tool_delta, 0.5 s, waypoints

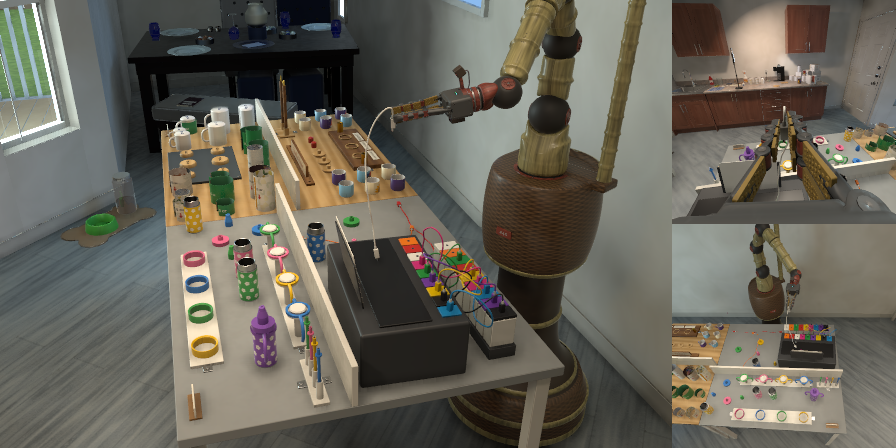R 154 541 1613, -98 17 -11, -12 -1 99, 11. Base. Camera 1102, -1 47 89, 100 1 0

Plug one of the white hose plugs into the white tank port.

R406567489499500500489 B500500500
